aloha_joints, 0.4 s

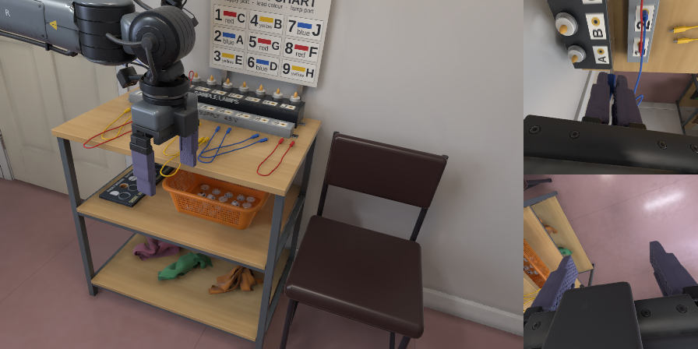R joints 19 -5 -16 71 2 -91 15, 524 -105 233, 0 0 -100, 0 -100 0, 94. L joints 0 93 -85 104 -26 -15 -90, -35 572 216, -35 9 -93, -11 -99 -6, 11. Torso joints 694. Base. Camera 869 -522 564, -34 78 -52, 89 45 9
[0.000, 1.627, -1.486, 1.810, -0.457, -0.256, -1.566, 0.11, 0.327, -0.094, -0.276, 1.244, 0.032, -1.584, 0.259, 1.00, 0.694, 0.000, 0.000, 0.000]

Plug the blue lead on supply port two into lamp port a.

[0.057, 1.278, -1.437, 1.315, -0.901, -0.181, -1.721, 0.00, 0.327, -0.094, -0.275, 1.244, 0.032, -1.584, 0.258, 1.00, 0.694, 0.000, 0.000, 0.000]
